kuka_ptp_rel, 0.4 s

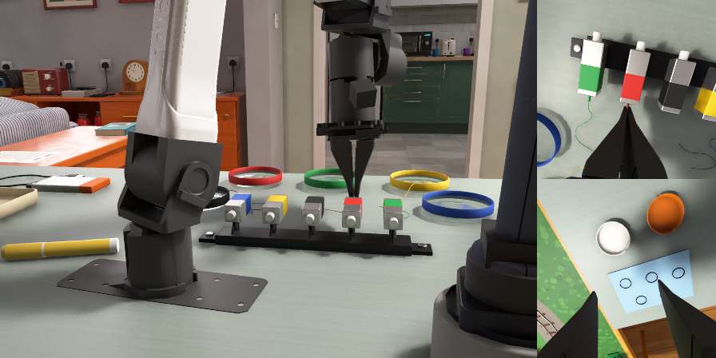R joints 1 23 78 78 90 1, 398 -294 118, 3 0 -100, 1 100 0, 75. L joints 27 12 111 63 81 32, 261 146 44, -17 -8 -98, -11 99 -6, 2. Camera -338 56 217, 92 31 -24, 31 -95 -2

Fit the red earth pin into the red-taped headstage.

L: PTP_REL {A1 -0.59, A2 -1.31, A3 1.67, A4 -1.14, A5 -1.39, A6 -0.23}
L: GRIP(0.0)
